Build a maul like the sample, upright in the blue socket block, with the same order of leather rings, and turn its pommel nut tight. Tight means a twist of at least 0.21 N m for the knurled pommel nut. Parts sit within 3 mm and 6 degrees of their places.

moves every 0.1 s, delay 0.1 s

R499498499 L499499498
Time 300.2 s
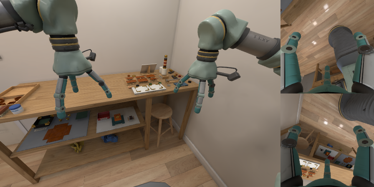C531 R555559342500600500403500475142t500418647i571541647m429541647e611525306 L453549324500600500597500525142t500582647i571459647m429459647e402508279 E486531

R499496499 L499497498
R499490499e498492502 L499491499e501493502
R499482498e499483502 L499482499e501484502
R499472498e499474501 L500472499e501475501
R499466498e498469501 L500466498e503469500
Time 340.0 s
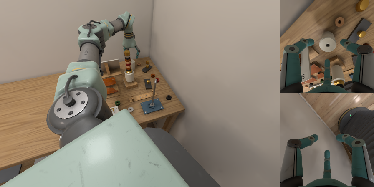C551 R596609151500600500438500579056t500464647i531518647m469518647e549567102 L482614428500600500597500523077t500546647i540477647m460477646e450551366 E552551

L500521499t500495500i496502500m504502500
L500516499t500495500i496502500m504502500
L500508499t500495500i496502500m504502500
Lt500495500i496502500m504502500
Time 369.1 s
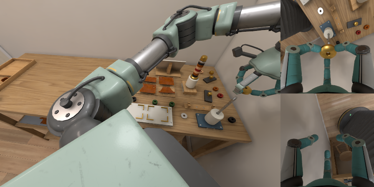C551 R596609151500600500438500579056t500464647i531518647m469518647e548567102 L593572311499600500512500599037t500529633i522487632m478487632e533535341 E552551

hold
hold
hold
hold
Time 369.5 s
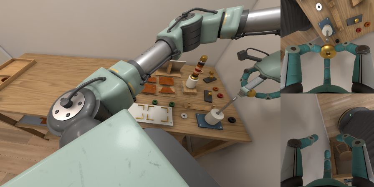C551 R596609151500600500438500579056t500464647i531518647m469518647e548567102 L595574310500600500512500599037t500529633i522487632m478487632e534535340 E552551

hold
hold
L497499501
Li489505495
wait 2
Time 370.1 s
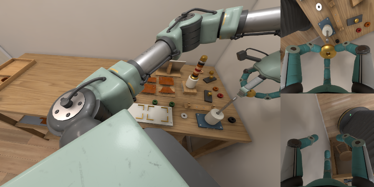C551 R596609151500600500438500579056t500464647i531518647m469518647e548567102 L595574311500600500512500599037t500529632i522487632m478487632e534536340 E552551

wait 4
L494508502
L490518504501500500500
L490522504
L493519503
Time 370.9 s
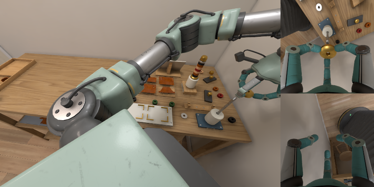C551 R596609151500600500438500579056t500464647i531518647m469518647e548567102 L593577311500600500512500599037t500529632i522487632m478487632e533539342 E552551

L496512501
L498508500
L498506500
L498505500
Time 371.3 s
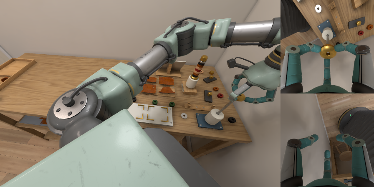C551 R596609151500600500438500579056t500464647i531518647m469518647e548567102 L592582311500600501512499599037t500529632i522487632m478487632e532542343 E552551

hold
hold
hold
hold
